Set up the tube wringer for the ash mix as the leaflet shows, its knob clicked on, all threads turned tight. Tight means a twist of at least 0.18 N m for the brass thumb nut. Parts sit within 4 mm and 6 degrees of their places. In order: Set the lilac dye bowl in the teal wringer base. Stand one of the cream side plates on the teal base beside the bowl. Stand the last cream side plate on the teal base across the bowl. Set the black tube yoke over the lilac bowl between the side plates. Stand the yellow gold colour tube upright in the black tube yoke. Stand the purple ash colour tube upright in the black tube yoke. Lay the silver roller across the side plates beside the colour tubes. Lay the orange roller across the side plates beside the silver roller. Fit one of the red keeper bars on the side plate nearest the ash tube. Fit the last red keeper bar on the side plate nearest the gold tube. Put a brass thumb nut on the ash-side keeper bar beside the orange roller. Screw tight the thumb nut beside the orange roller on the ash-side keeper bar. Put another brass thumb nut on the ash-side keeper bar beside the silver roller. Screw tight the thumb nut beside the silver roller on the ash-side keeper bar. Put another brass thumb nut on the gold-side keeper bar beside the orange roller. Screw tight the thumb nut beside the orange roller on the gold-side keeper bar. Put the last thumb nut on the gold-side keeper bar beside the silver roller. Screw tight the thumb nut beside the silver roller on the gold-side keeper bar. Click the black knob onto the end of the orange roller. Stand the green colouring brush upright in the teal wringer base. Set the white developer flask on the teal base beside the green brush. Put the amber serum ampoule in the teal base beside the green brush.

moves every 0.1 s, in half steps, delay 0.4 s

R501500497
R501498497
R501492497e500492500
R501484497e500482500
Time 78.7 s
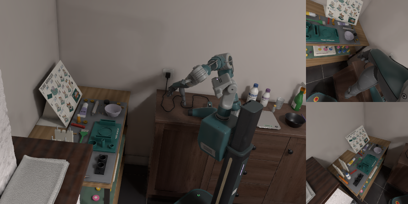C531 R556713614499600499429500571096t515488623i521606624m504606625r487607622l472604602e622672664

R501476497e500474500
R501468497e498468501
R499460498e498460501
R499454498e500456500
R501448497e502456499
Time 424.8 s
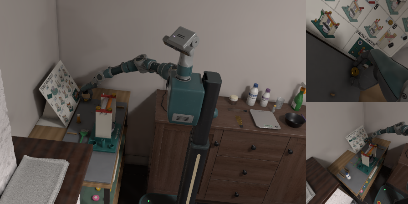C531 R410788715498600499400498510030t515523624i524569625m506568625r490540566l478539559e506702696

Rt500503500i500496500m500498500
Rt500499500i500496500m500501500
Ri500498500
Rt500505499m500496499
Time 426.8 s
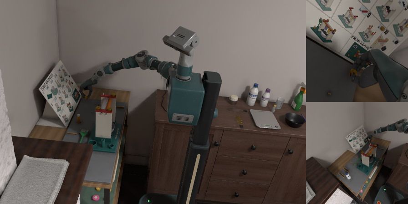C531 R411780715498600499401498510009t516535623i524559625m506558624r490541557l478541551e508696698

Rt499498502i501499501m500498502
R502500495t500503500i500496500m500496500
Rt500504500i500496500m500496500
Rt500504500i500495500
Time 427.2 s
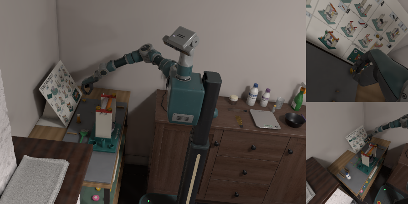C531 R414772708497600499401497514002t516539622i523556624m506555624r490542558l478541553e513686703

Ri500496500
Rt500498500i500501500m500505500
Rt500492500i500511500m500511500
Rt500487500i500515500m500515500
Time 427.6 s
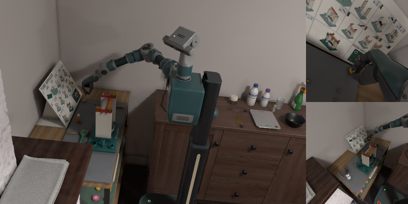C531 R415769706497600499401498515000t515539624i524554625m506552625r490541566l479539560e515685703

Rt500487500i500515500m500513500
hold
hold
hold
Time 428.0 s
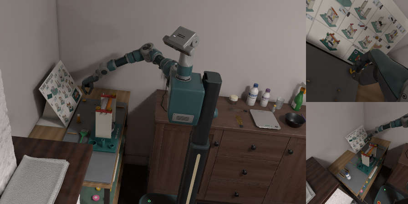C531 R415769706497600499401498515008t515535624i524558625m506559625r490541566l479539560e515685703

hold
hold
hold
hold
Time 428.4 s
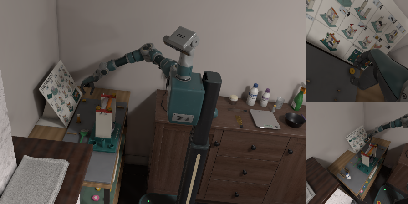C531 R415769706497600499401498515029t515525624i524569625m506569625r490541566l479539560e515685703

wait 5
R504500498
hold
hold
hold
R494508505500498500500t500497500i500502500m500503500
R483518515502496499500
R475526522502494499500
R475526522
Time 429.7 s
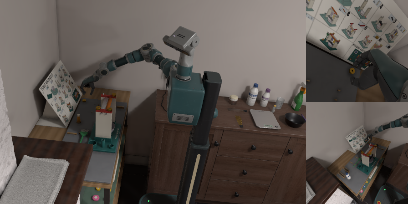C531 R415770706497600499401498515030t515524624i524570625m506569625r490541566l479539560e515685703

R479522517500496500500
R486514512501496502500
R494506505
hold
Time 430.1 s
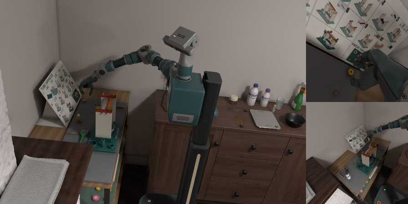C531 R411773709498600499401498513034t515522624i524571625m506572625r490541566l479539560e511689701

hold
hold
R504514498
R505530497
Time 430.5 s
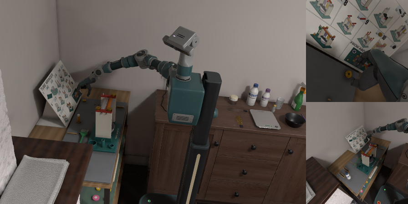C531 R408777713498600499401498510035t515522624i524571625m506572625r490541566l479539560e507695698

R504540496
R503536496
R503532496
R503524496
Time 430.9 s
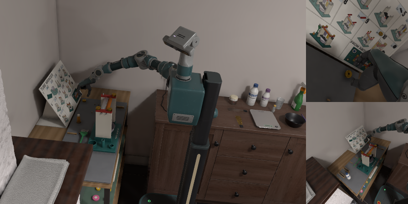C531 R408779713497600499401498511035t515522624i524571625m506572625r490541566l479539560e507696697

R504514496
hold
hold
hold
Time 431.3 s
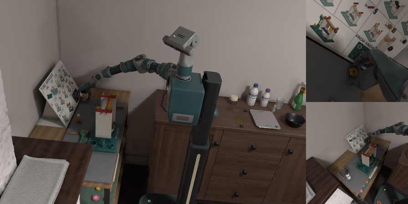C531 R408787713497600499401498510035t515522624i524571625m506572625r490541566l479539560e505702695

hold
Rt500502500i500497500m500497500
Rt500505500i500495500m500495500
R503496496i500495500m500495500
Rt500504500i500495500m500495500
Rt500503500i500495500m500495500
Rt500503500i500495500m500495500
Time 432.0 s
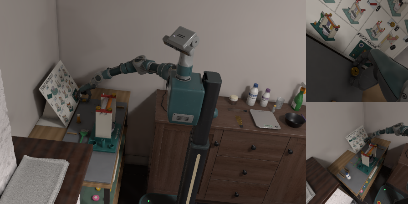C531 R408788713497600499401497511034t515522624i524571625m506571625r490541566l479539560e505703694

Rt500503500m500495500
Rt500501500i499499500m500499500
Rt500506499i499497499m500498499r500500499l500500499
Rt501511497i499495498m500496497r500500497l501500497
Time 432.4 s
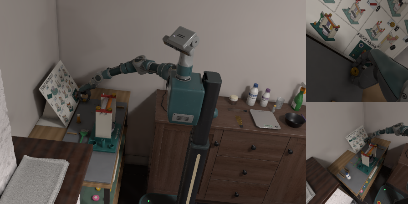C531 R408788713497600499401497511022t515527624i524565626m506565625r490541566l479539560e505703694

R503494496t501513496i499494498m500495497
R503482496r500500497l501500497
R503468496t501513497i499493498m500494498r500500497l501500497
R504460498t501512497e500476509
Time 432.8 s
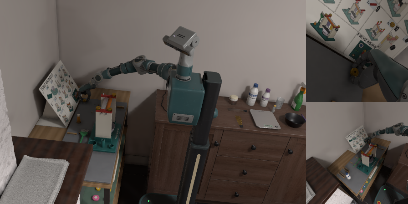C531 R408788713497600499401497511021t515527624i524563626m506563626r490541566l479539560e505703694

R504460496r500500497l500500498
R504472494499498498500l500500498
Rt502512497r500501497l500501498
R503498496500500500500
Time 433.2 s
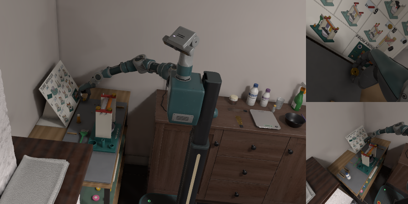C531 R408785713497600499401497511018t515529624i524562625m506562625r490541562l479539556e505701695

hold
Rr499501498l500501499
R504494496500498500500
R509476482502486499500
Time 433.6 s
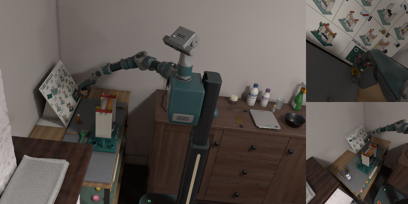C531 R408780713498600499400498510018t515529624i524562625m506562625r490541559l479539553e506697697

R516456465504470498500r500501499l500501499
R523432448504454500500
R527418435504442500500
R534408425503434501500
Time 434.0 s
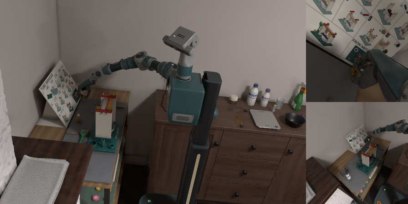C531 R408780713498600499400498509018t515529624i524562625m506562625r490542557l479541552e506697697

R537406418502428499500e526474516
R542408414502428499500e517476512
R543410411502428499500e510478506
R550414412500426500500e502478504
